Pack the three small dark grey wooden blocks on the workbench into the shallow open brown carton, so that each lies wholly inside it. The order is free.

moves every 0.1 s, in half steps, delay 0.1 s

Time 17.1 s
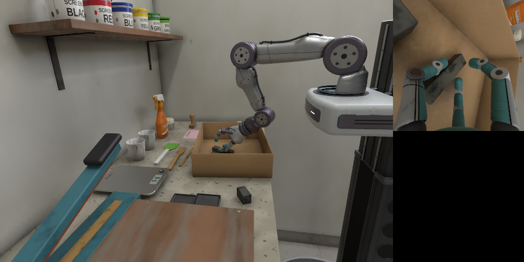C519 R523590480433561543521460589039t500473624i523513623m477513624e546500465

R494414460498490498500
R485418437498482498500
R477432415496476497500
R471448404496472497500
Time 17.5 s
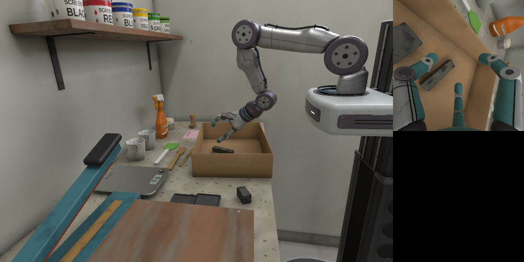C519 R522574473431562538514461591070t500458624i536521623m464521624e546483459

R469466395496468497500
R470476389498466498500
R475484386498466498500
R481488386498466498500
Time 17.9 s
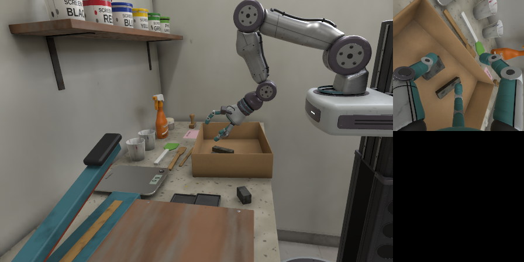C519 R515565450426564519491462592071t500457623i537521623m464521623e544472440

R489496385498466498500
R498502383498466498500
R508512383498466498500
R518522387498466498500
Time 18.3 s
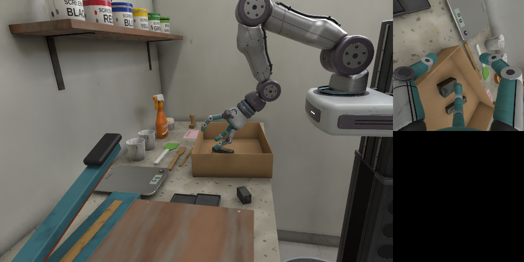C519 R512565427425566501469464588071t500457623i537521623m464521623e542472424

R530534394498466498500
R541542400498468500500
R554548409498468500500
R560550419498470500500
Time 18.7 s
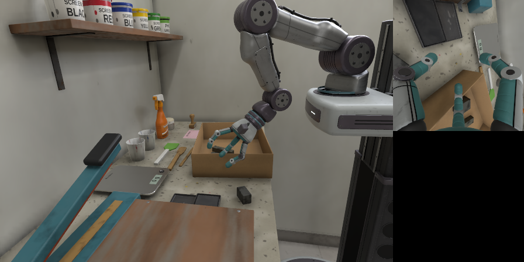C519 R517571408427567486452464580071t500457623i537521623m464521623e541479412

R556542436498474502500
R547532453498480502500
R530516476
R512506492
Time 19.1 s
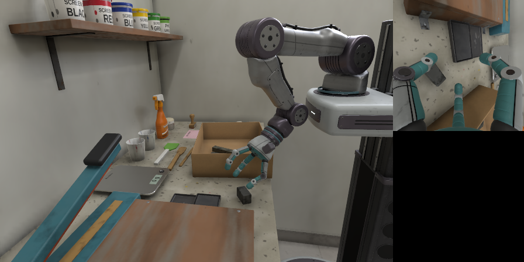C519 R528580394430566473439465571071t500457623i537521623m464521623e541492399

R502500500500498500500
hold
hold
R499516514500504500500
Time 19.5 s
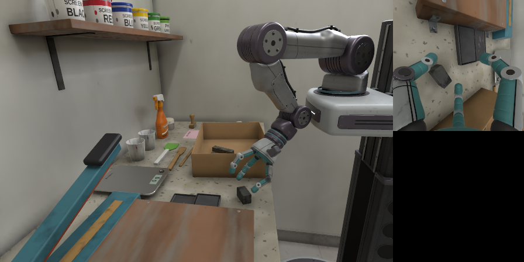C519 R529581392431566471437465569071t500457623i537521623m464521623e541494397

R497532524500508500500
R495542525500508500500
R496540518
R500532510500502500500
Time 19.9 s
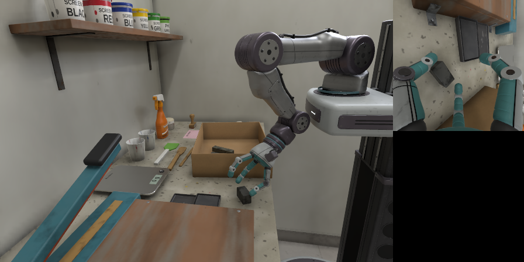C519 R528587396430566474440465572071t500457623i537521623m464521623e539502400

R501522506i499500500
R501512504t500505499i494496499m506497499
Rt500503500i498499500m502499500
Rt500506499i492496499m508495499
